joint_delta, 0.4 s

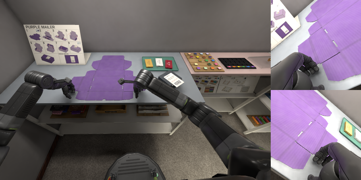R joints 52 20 -56 99 27 -92 58, 505 -46 810, -14 5 -99, 99 -1 -14, 35, tips 15 22 124, 21 72 125, 4 72 125, -12 73 122, -27 75 109. L joints 38 49 -26 92 46 -76 20, 534 371 811, -14 0 -99, -99 -2 14, 36, tips 15 -21 124, 21 -72 125, 4 -72 125, -12 -73 122, -28 -75 109. Torso joints 255. Base. Head -5 47. Camera 108 -5 1339, 63 -6 -78, -8 -100 1

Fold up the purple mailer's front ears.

R484499492481485529499501t500500500i500500500m500500500r500500500l500500500 L485490495482486525500499t500500500i500500500m499501500r500500500l500500500 B500500500
